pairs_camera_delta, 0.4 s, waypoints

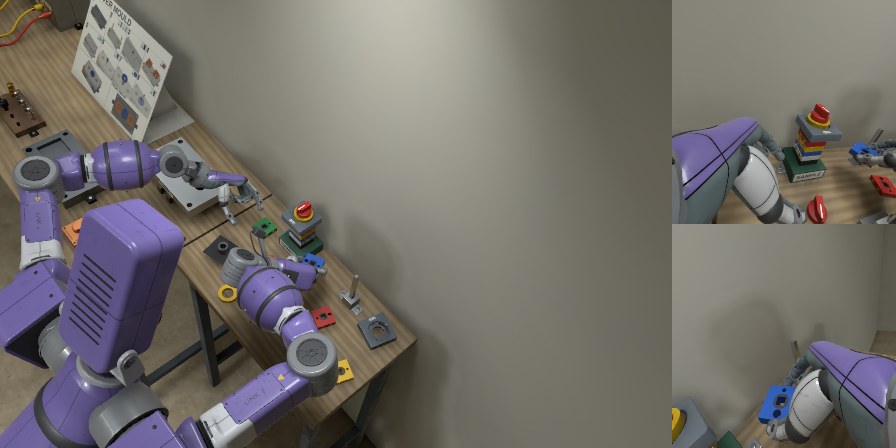R -59 98 1435, 26 -12 96, 90 39 -19, 27, tips 15 18 124, 15 76 125, 6 45 63, -10 42 56. L -226 -28 1488, 39 88 28, -76 48 -44, 42, tips 16 -7 125, 15 -86 126, 6 -44 74, -10 -40 66. Base. Camera 1310, 9 -60 -80

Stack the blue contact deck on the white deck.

R: position x=-30 y=+9 z=-28 rotation rx=+2.4 ry=-15.3 rz=-20.1 grip=-15 thumb thumb_x=+1 thumb_y=+11 thumb_z=-2 index index_x=+1 index_y=-12 index_z=-2 middle middle_x=+0 middle_y=+0 middle_z=+0 ring ring_x=+0 ring_y=-1 ring_z=+0 | L: position x=+0 y=+0 z=+0 thumb thumb_x=+0 thumb_y=+0 thumb_z=+0 index index_x=+0 index_y=+0 index_z=+0 middle middle_x=+0 middle_y=+0 middle_z=-1 ring ring_x=+0 ring_y=+0 ring_z=+0 | base forward=+0 left=+0 turn_left=+0.0
